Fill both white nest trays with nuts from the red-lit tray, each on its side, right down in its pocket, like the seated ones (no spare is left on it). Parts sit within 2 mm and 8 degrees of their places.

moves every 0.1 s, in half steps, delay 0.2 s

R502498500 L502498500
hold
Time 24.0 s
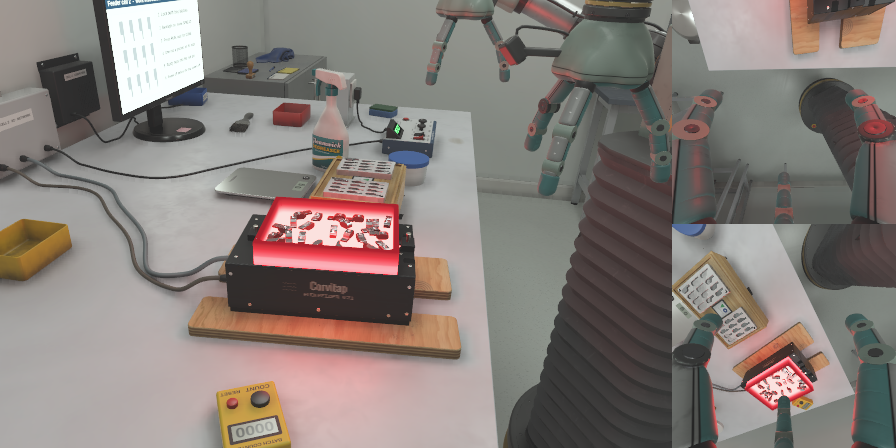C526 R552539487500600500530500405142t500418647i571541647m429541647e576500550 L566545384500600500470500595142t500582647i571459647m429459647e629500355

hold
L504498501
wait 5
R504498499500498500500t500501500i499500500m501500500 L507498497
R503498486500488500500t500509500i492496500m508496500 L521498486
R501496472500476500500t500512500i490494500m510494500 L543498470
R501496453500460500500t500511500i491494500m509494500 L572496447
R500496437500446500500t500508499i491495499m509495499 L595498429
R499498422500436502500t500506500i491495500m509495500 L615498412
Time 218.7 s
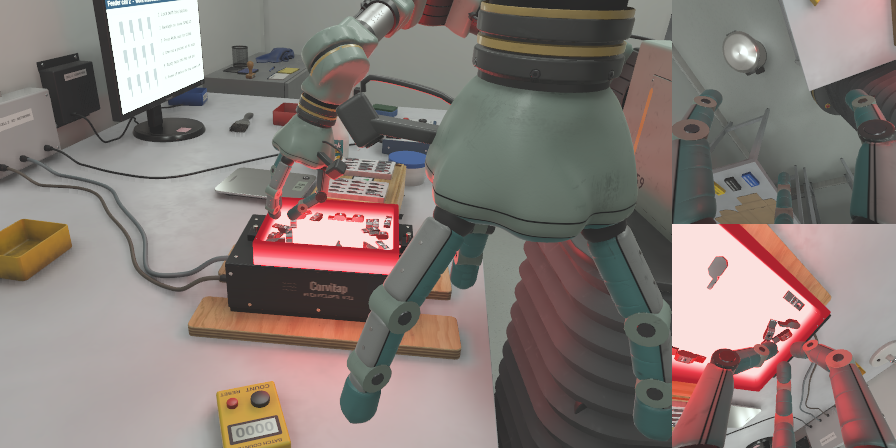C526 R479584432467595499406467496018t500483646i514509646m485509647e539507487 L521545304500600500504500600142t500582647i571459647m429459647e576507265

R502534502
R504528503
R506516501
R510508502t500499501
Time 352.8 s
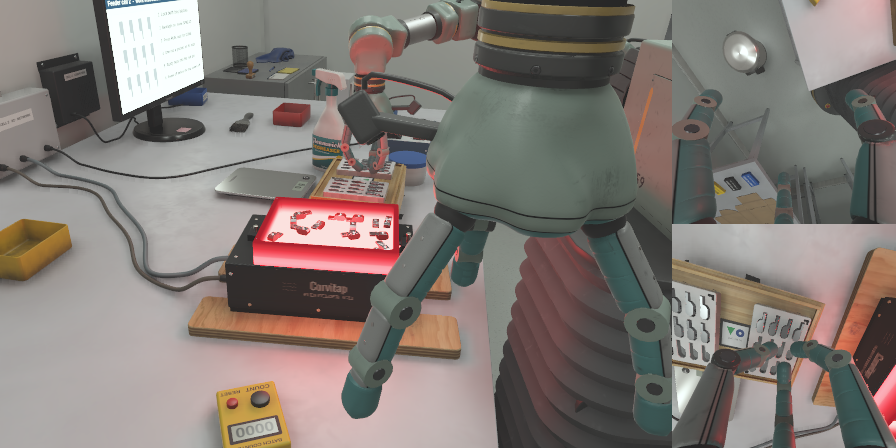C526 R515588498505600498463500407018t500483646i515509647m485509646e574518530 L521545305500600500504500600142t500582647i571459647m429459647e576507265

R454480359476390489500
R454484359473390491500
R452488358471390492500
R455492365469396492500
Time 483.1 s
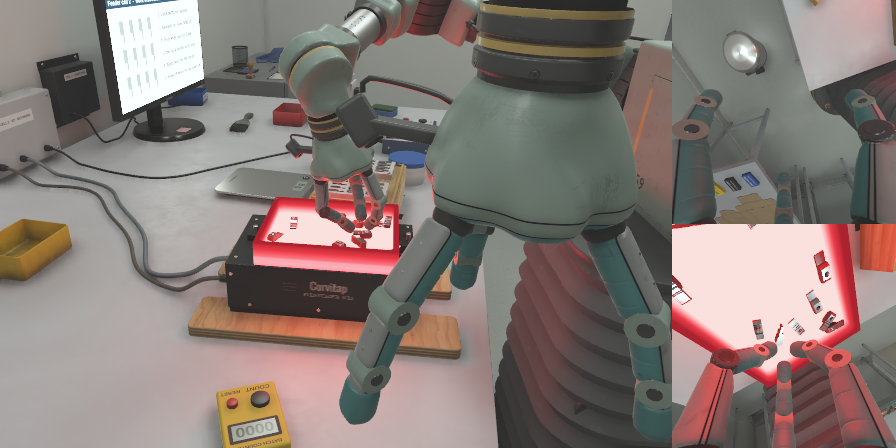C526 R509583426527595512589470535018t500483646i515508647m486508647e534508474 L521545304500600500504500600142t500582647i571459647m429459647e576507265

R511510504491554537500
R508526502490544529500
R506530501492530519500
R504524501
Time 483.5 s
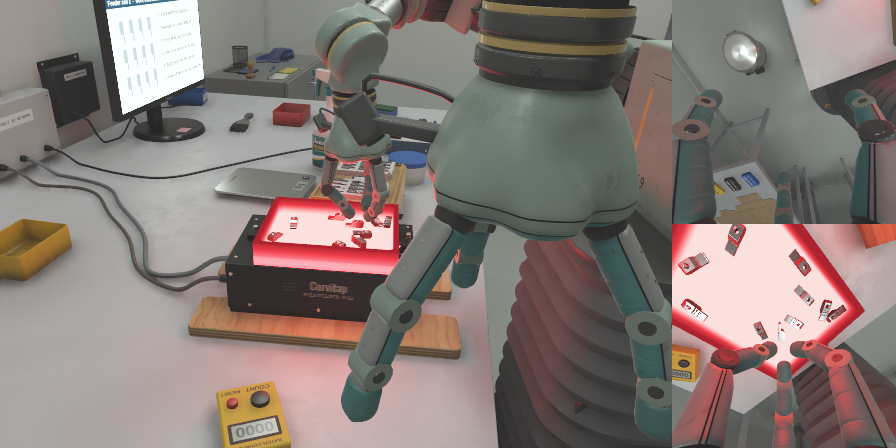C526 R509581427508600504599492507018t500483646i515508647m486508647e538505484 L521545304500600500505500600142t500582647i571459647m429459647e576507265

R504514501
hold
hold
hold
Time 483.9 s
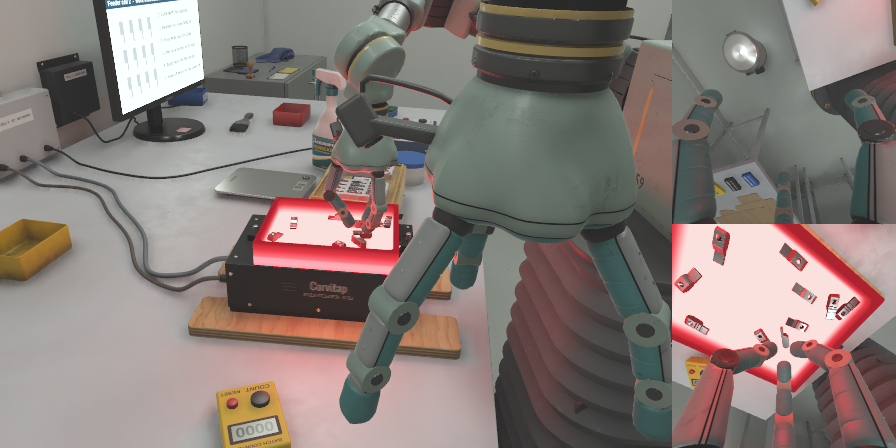C526 R510585427500600500600500495018t500483646i515508647m486508647e539507488 L521545304500600500504500600142t500582647i571459647m429459647e576507265

hold
hold
R501498504
hold
R503500505
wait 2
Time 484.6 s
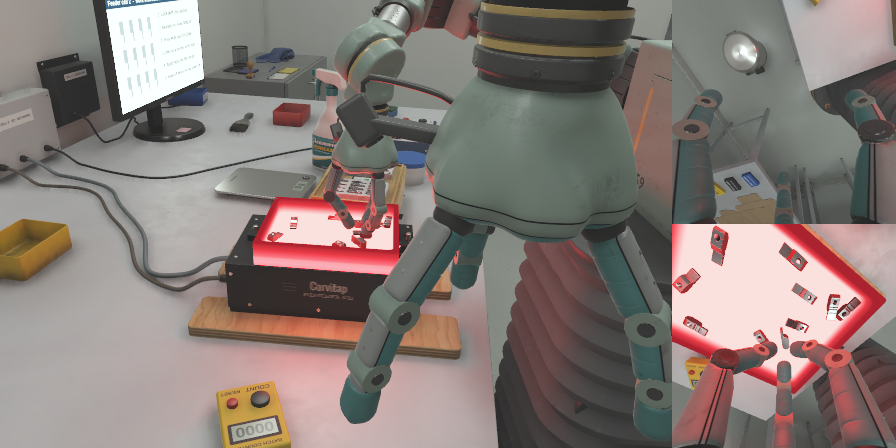C526 R510585427500600500600500494018t500483646i515508647m486508647e539508488 L521545304500600500504500600142t500582647i571459647m429459647e576507265

R502498502
hold
R502500502
R504510503500494500500
R506522503500490500500
R506526503
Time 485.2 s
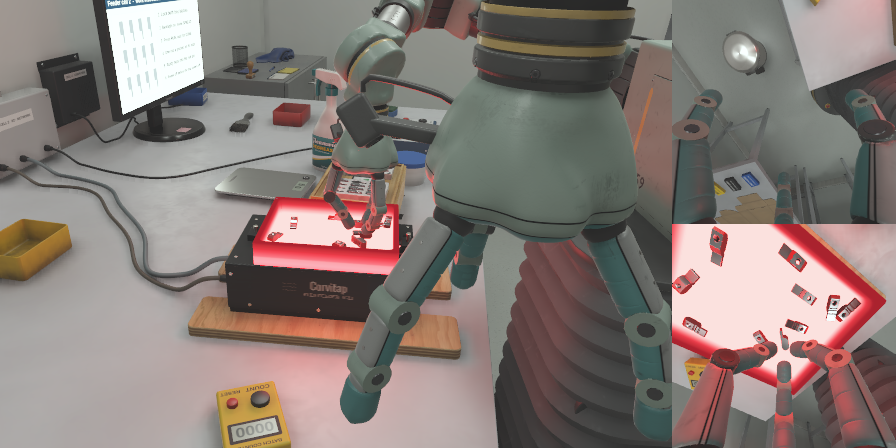C526 R510586427500600500600500494018t500483646i515508647m486508647e539508489 L521545304500600500504500600142t500582647i571459647m429459647e576507265

R504524503
R504516503
R502510500t500504500i496498500m504498500
Rm505497500
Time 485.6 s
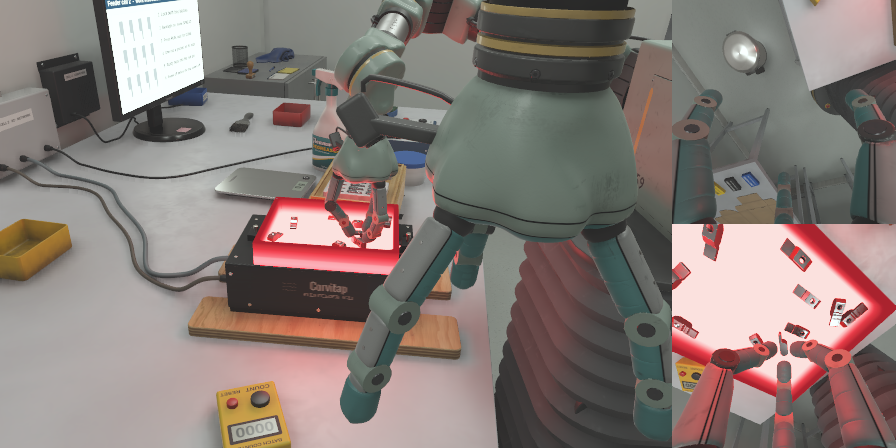C526 R510590427500600500600500499018t500483646i515508647m486508647e538510489 L521545304500600500504500600142t500582647i571459647m429459647e576507265

Rt500504500i495498500
Rt500504500i495497500m505497500
R504498503t500504500i495497500m505497500
Rt500504500i495497500m505497500
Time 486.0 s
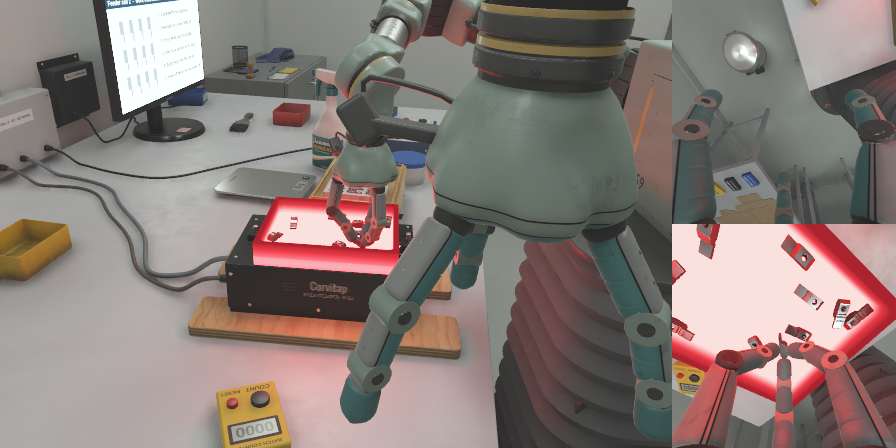C526 R510591427500600500600500499010t500486646i511506647m489506647e538511489 L521545304500600500505500600142t500582647i571459647m429459647e576507265

Rt500505500i499500499m500500499
Rt500505500
R502500502t500501500i497499499m503499499
Rt500503497i492495496m509495496
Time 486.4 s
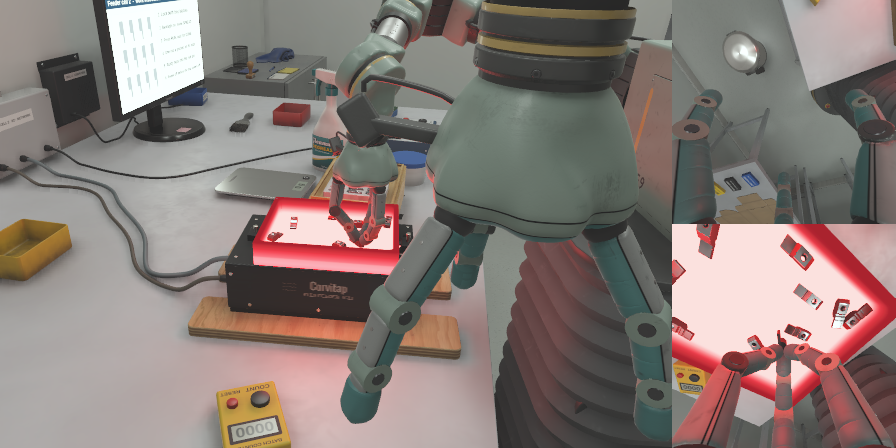C526 R510591427500600500600500499002t500491647i508504647m492504648e538511489 L521545304500600500504500600142t500582647i571459647m429459647e576507265

Rt500507495i487491493m514492493
Rt500510494i484490490m516491490
hold
hold
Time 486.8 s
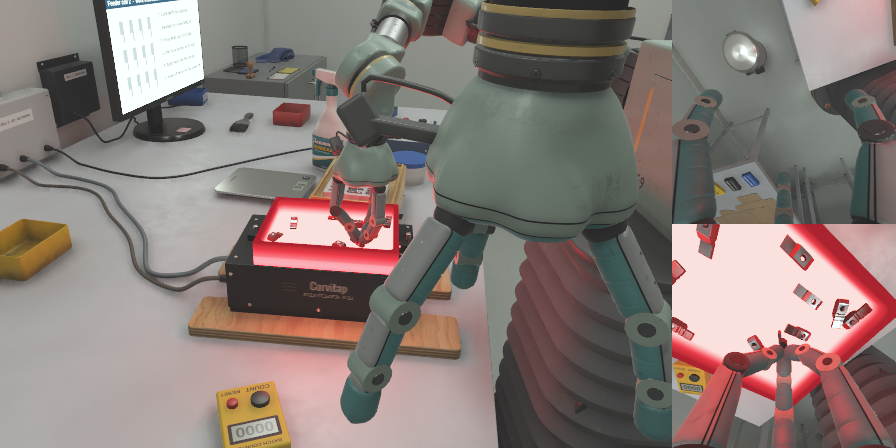C526 R510591427500600500600500499000t500491646i507505647m494503646e538511489 L521545304500600500504500600142t500582647i571459647m429459647e576507265

hold
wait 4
R502492502
R502484502
R502470502
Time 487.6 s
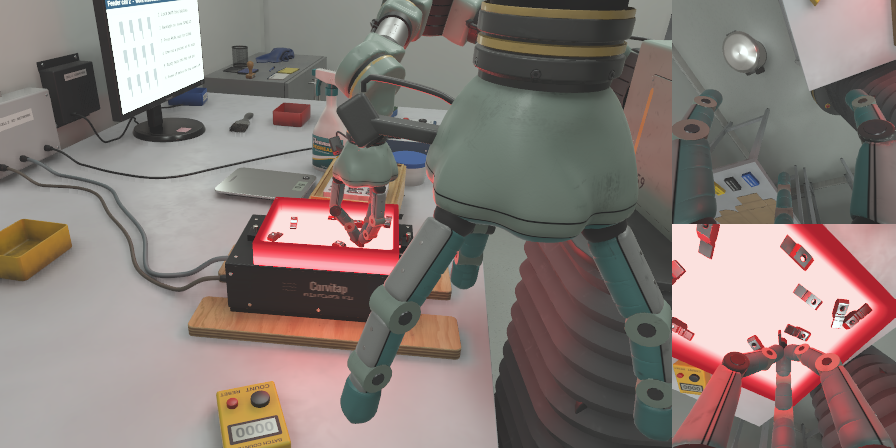C526 R510591427500600500600500499000t500491646i507504647m494503646e538511489 L521545304500600500504500600142t500582647i571459647m429459647e576507265

R502460500
R502462500
R504468501
R504478503
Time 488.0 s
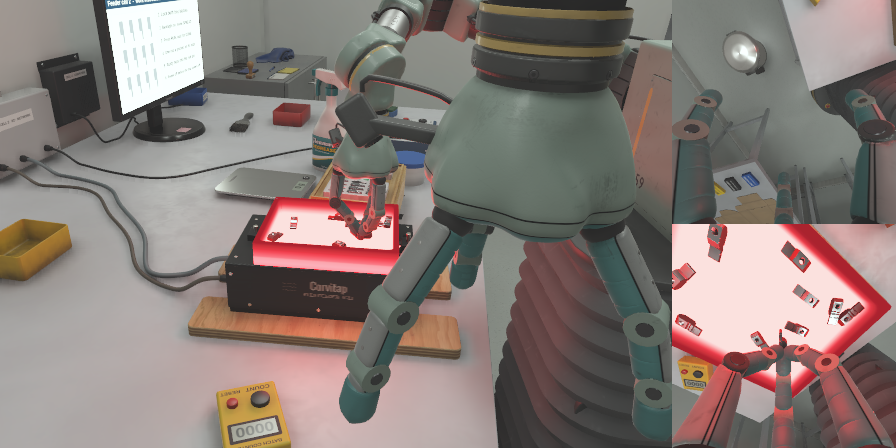C526 R510587427500600500600500499000t500491646i506505647m495502646e539509489 L521545304500600500505500600142t500582647i571459647m429459647e576507265

R502484502
R502490502
hold
hold
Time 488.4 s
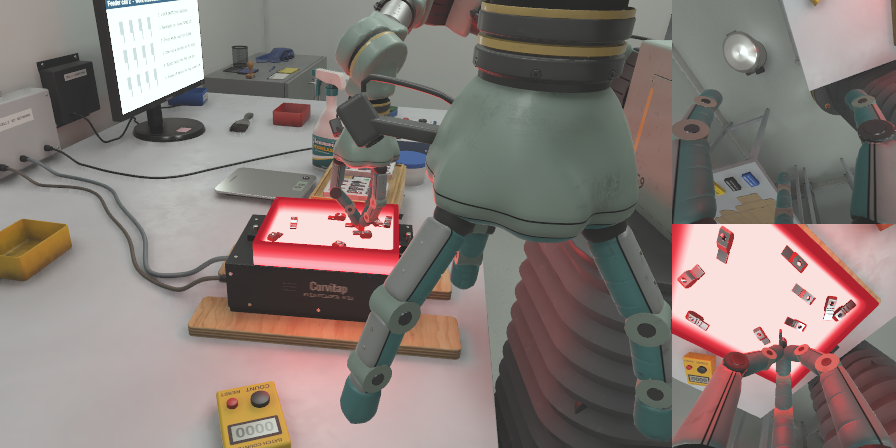C526 R510583427500600500600500499000t500491646i506505647m495502646e539507489 L521545304500600500504500600142t500582647i571459647m429459647e576507265

hold
R501496527500512500500
R500492553500528502500
R498492591500548502500
R497494622500566500500
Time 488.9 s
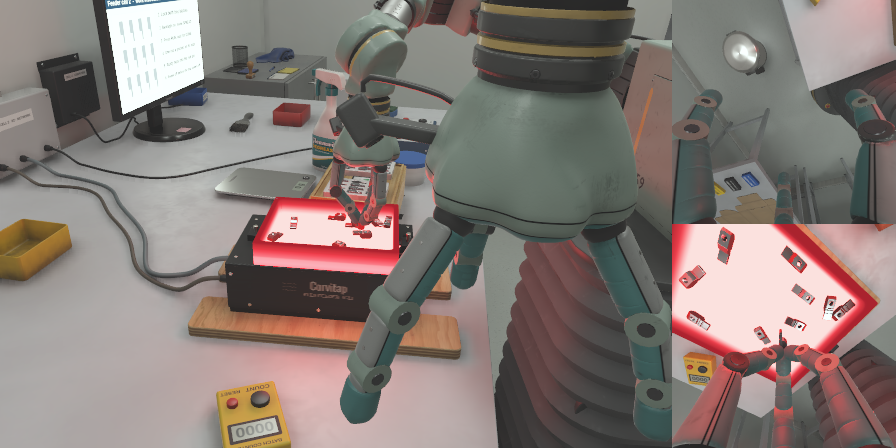C526 R510583428500600500600500498000t500491646i506505647m495502646e540506489 L521545304500600500504500600142t500582647i571459647m429459647e576507265

R496498646498580500500
R495500662498588500500
R496502668500594500500
R495504670500594500500e576520588
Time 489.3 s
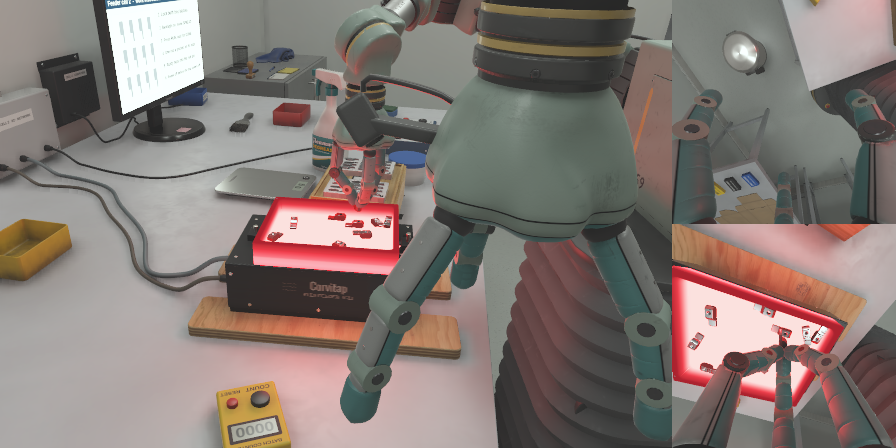C526 R509582445500600500594500466000t500491646i506505647m495502646e547507503 L521545304500600500505500600142t500582647i571459647m429459647e576507265

R495506672500596500500
R493506672500596500500
R493508672500596500500
R495510670500596498500
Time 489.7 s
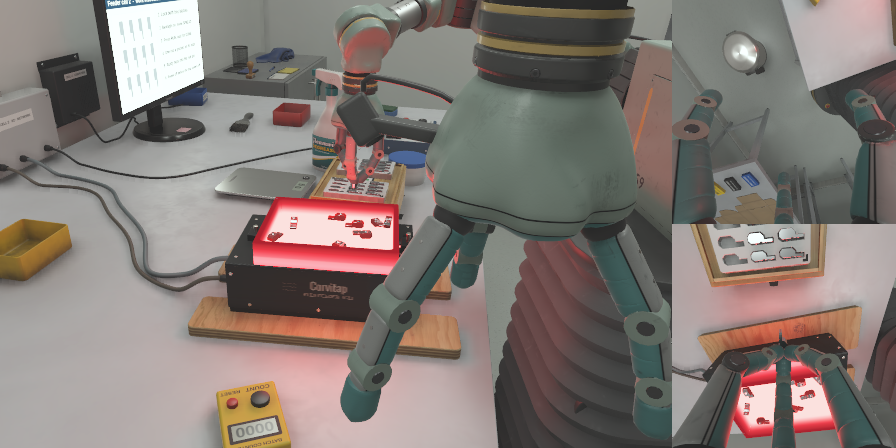C526 R508583472500600499564499423000t500491646i506505647m495502646e561511519 L521545305500600500504500600142t500582647i571459647m429459647e576507265

R495514670500594498500
R495516670500594498500
R495520670502594500500
R496524666502592500500e517522516
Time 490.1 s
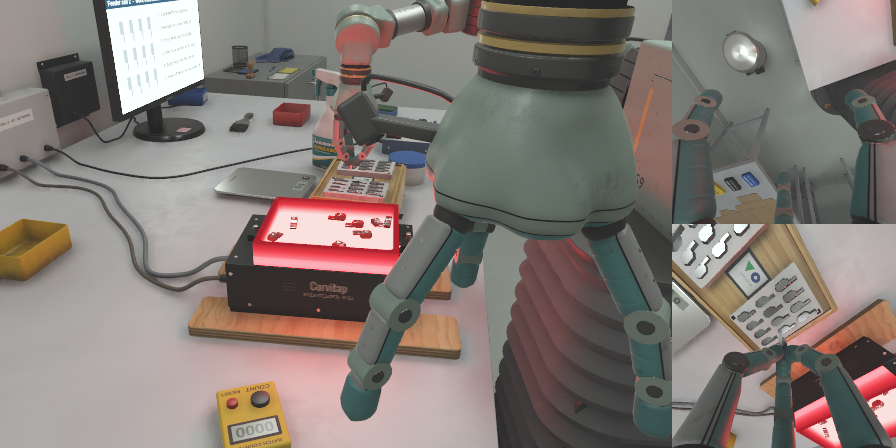C526 R507585500500600498515498401000t500491646i506505647m495502646e572516528 L521545305500600500504500600142t500582647i571459647m429459647e576507265

R497528652502584500500e507520507
R497528632502574500500e496520501
R496530601502558500500
R498530571502542500500
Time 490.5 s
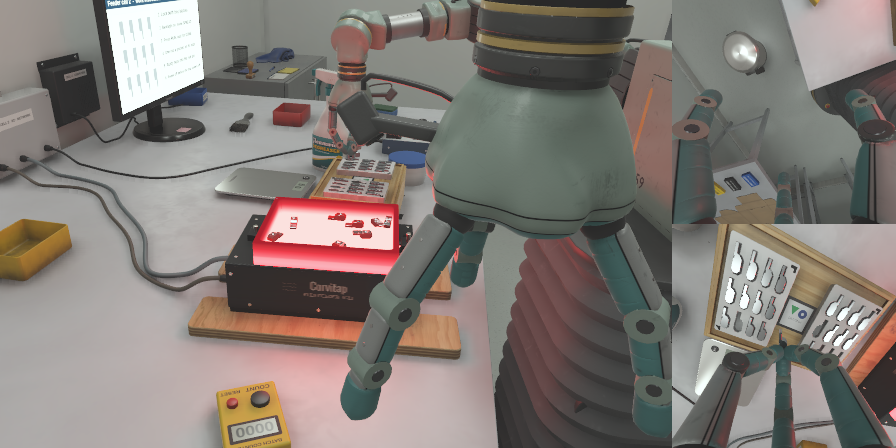C526 R506589527500600498464498407000t500491646i506505647m495502646e577520532 L521545305500600500504500600142t500582647i571459647m429459647e576507265

R500524541502524500500
R500518520500512500500
hold
hold
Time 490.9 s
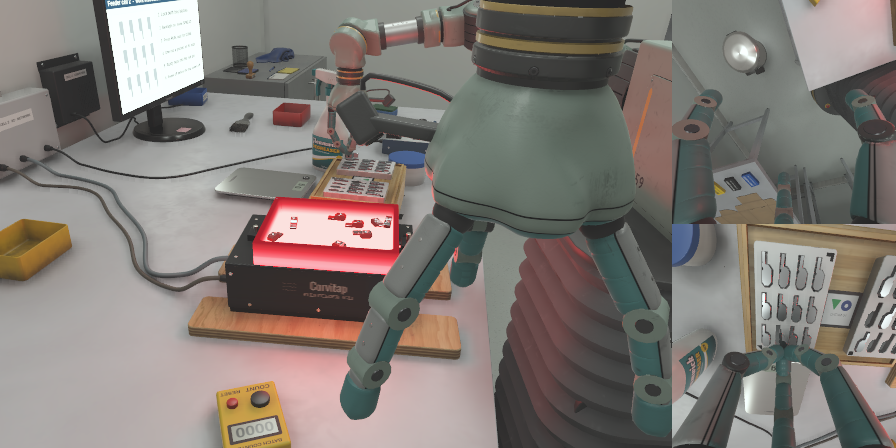C526 R506594541500600499440499420000t500491646i506505647m495502646e575524532 L521545305500600500504500600142t500582647i571459647m429459647e576507265

hold
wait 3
R503496496
hold
hold
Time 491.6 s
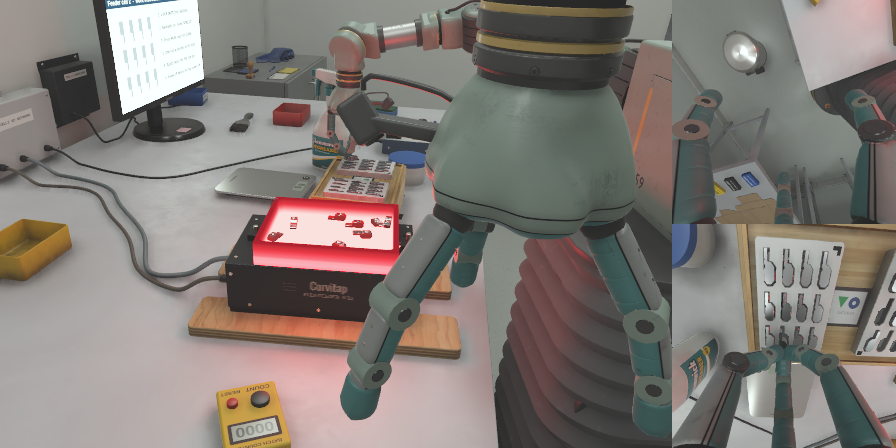C526 R506596542500600499438499421000t500491646i506505647m495502646e575525532 L521545305500600500504500600142t500582647i571459647m429459647e576507265

hold
R502500498
R502504498
R502506498
R502508498
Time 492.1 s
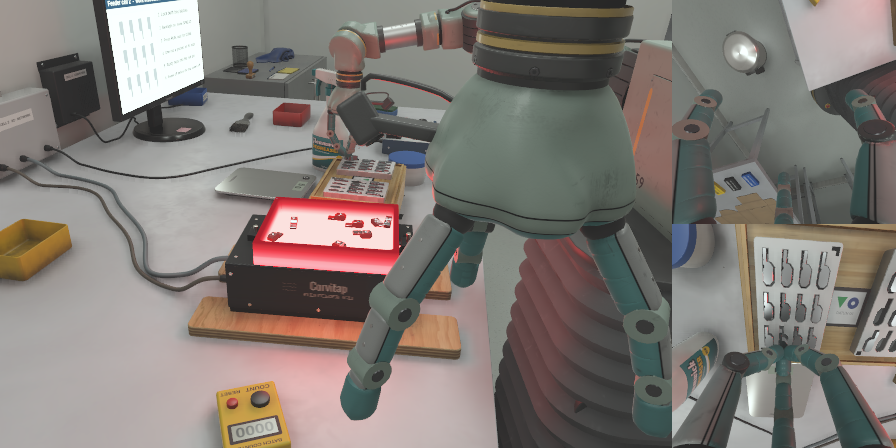C526 R506596542500600499438499421000t500491646i506505647m495502646e575525532 L521545305500600500504500600142t500582647i571459647m429459647e576507265

R502508498
R504508499
R504506499
R502504498
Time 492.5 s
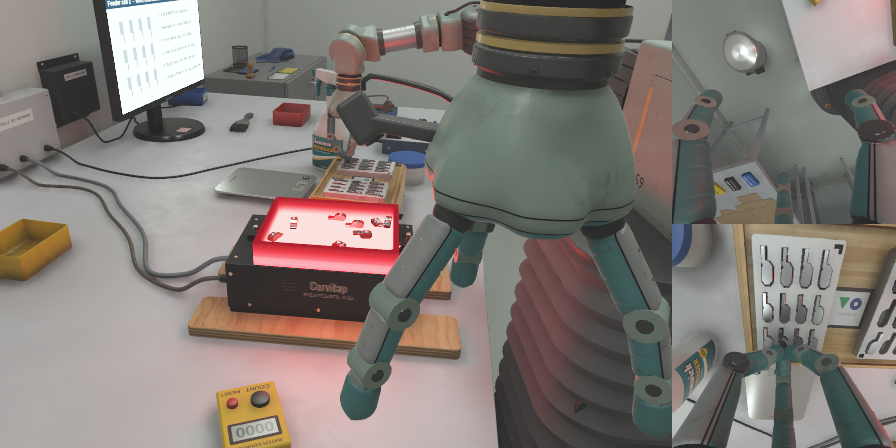C526 R505598542500600499438499421000t500491646i506505647m495502646e575526532 L521545305500600500504500600142t500582647i571459647m429459647e576507265

hold
hold
hold
Rm514493491
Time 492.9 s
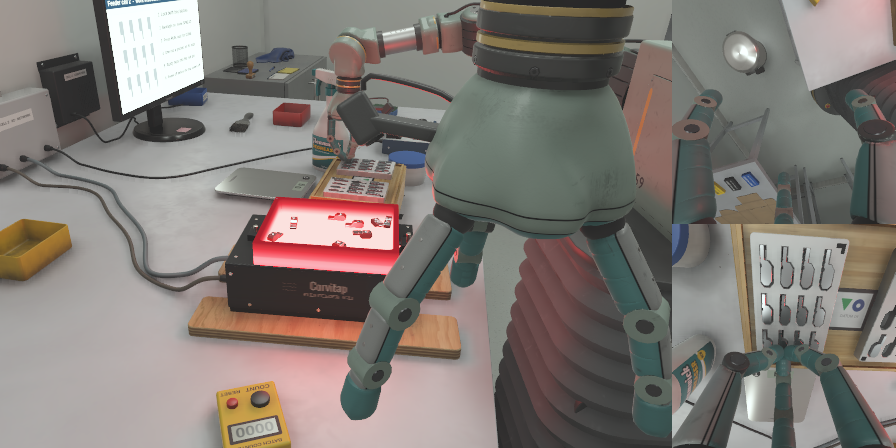C526 R506599542500600499438499421000t500491646i506505647m495502646e575526532 L521545305500600500504500600142t500582647i571459647m429459647e576507265

Rt500507496i490493493m509495494
Rt500500499i499498497m500501498
Rt500495500i505502499m494504500
Ri506503500m494505501
Rt500496501
Rt500496501i505503501m495503501
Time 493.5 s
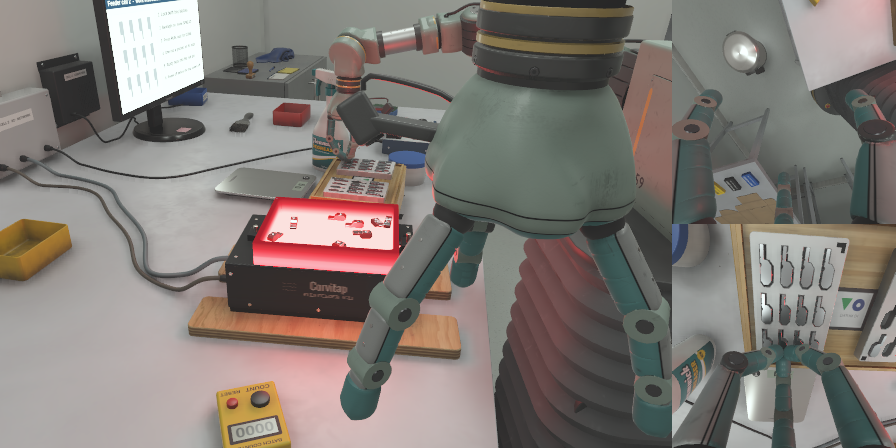C526 R506599542500600499438499421002t500490646i507504646m493503646e575526532 L521545305500600500504500600142t500582647i571459647m429459647e576507265

R502494498t500496500m496502500
R502488498t500497500
R504480499
R504468493500494500500
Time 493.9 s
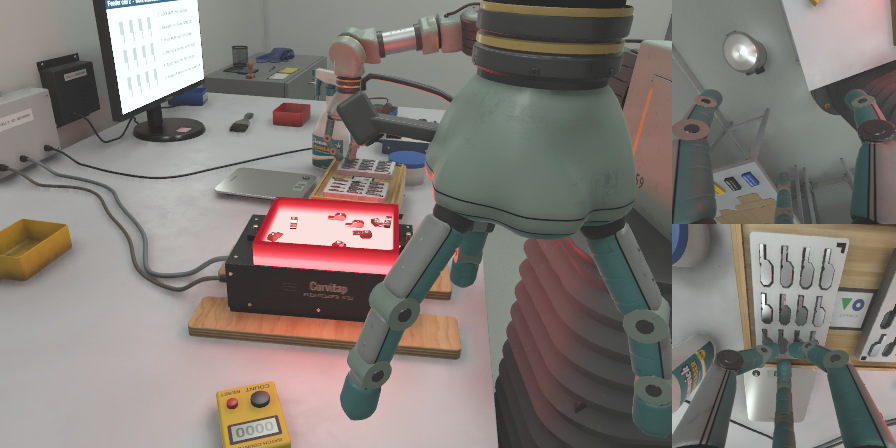C526 R506599542500600499438499421015t500485647i513508647m487508647e575526532 L521545305500600500504500600142t500582647i571459647m429459647e576507265

R507452454496466499500
R508440408492432500500
R512442366489402504500
R514452344487384506500
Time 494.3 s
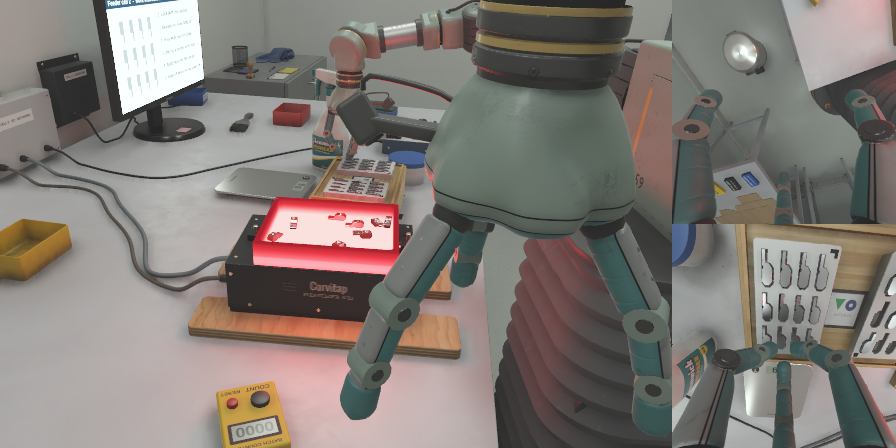C526 R506595540500600498442499419017t500483647i514508647m485508647e575524532 L521545305500600500504500600142t500582647i571459647m429459647e576507265

R516464336486378508500
R514472334486376509500
R515476332485376513500e468478477
R515480332485376515500
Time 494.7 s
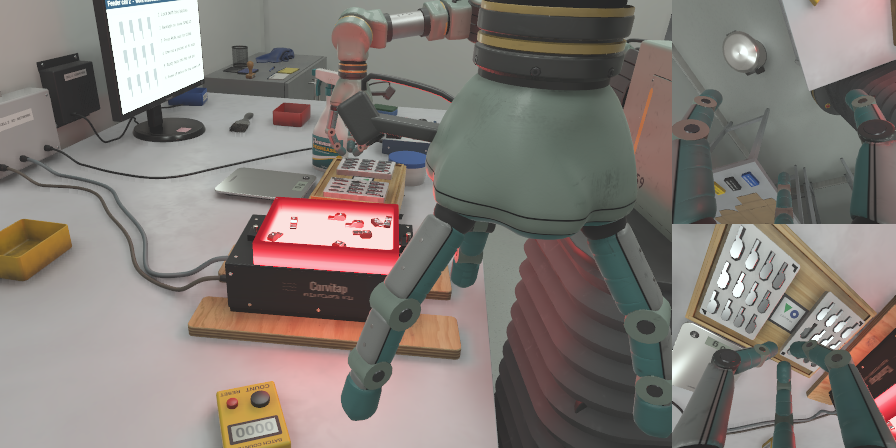C526 R507587517500600492497492400018t500483647i514508647m485508647e577520532 L521545305500600500504500600142t500582647i571459647m429459647e576507265

R517484332482376517500
R516486334482376519500
R516488334484376521500
R514490334483376525500
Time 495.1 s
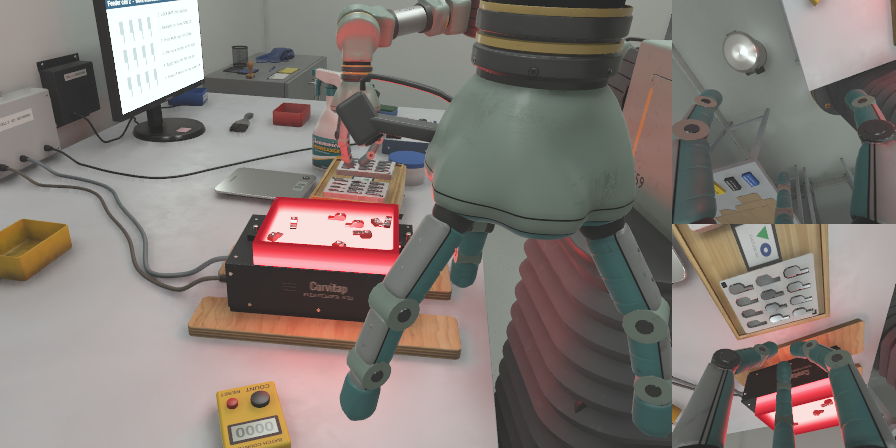C526 R508584489501599485563488423018t500483647i514508647m485508647e572517528 L521545305500600500504500600142t500582647i571459647m429459647e576507265

R514492334482378527500
R516494336482380529500
R515498348482390529500
R514500366484404528500e440502441
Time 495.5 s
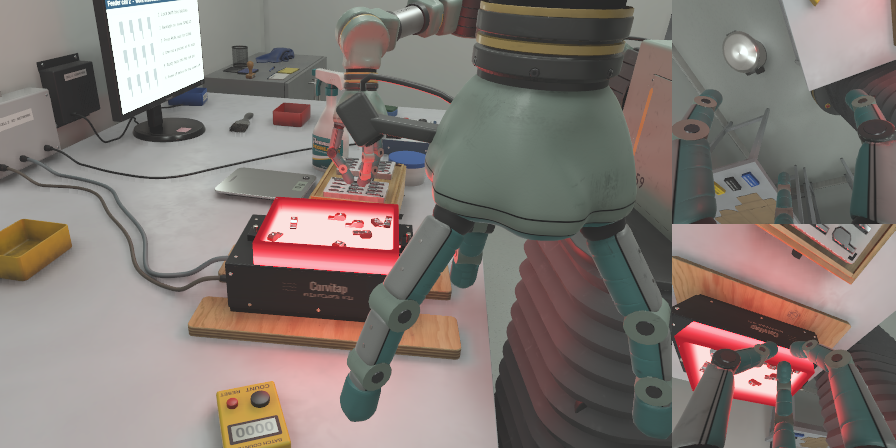C526 R510582462502597477598494483018t500483647i514508647m485508647e562516522 L521545305500600500504500600142t500582647i571459647m429459647e576507265

R511502394488424522500
R509502422490444518500
R506504450493464513500
R503504472495478507500
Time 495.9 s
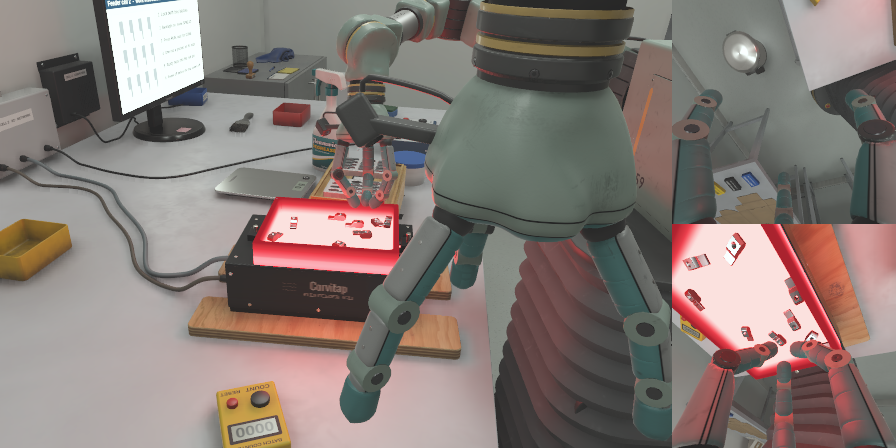C526 R512582439502595470591510539018t500483647i514508647m485508647e552516512 L521545304500600500505500600142t500582647i571459647m429459647e576507265

hold
R503500494
hold
hold
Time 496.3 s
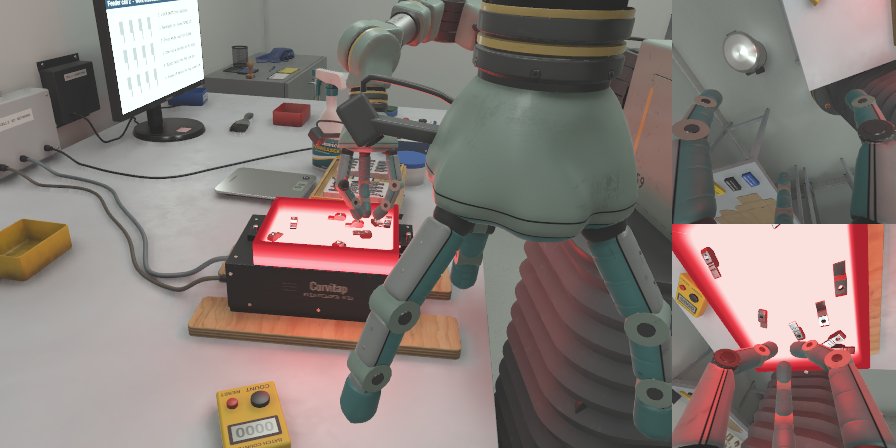C526 R512583432503595468583516554018t500483647i514508647m485508647e549517509 L521545304500600500505500600142t500582647i571459647m429459647e576507265

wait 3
R501498504
hold
R503498505
hold
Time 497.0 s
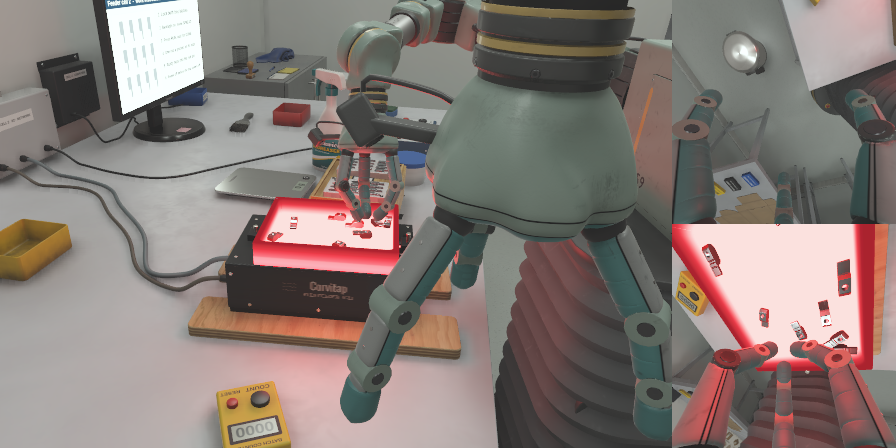C526 R512583432503595467583516554018t500483647i514508647m485508647e549517509 L521545304500600500504500600142t500582647i571459647m429459647e576507265

R504498503
R502498502
hold
R502502502
R502518500500502500500
R502536500
